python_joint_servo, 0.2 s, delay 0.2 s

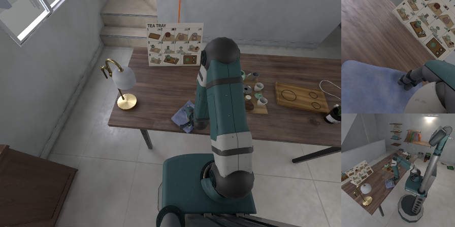R joints -7 52 139 -54 0, 450 64 27, 10 1 -99, 99 13 10, 96, tips 16 -5 124, 21 105 125, 4 106 125. Torso joints 663. Base. Head 0 60. Camera 6 172 848, 50 0 -87, 0 -100 0
arm.servo_j([-0.126, 0.901, 2.424, -0.934, -0.008])
arm.gripper.move(0.096)
arm.move_thumb(0.016, -0.005, 0.124)
arm.move_index(0.021, 0.105, 0.125)
arm.move_middle(0.004, 0.106, 0.125)
torso.move(0.663)
base.move(0.000, 0.000, 0.000)
head.move(0.002, 1.047)

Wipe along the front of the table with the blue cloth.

arm.servo_j([-0.224, 0.909, 2.295, -0.816, -0.003])
arm.move_thumb(0.017, -0.007, 0.123)
arm.move_index(0.021, 0.106, 0.124)
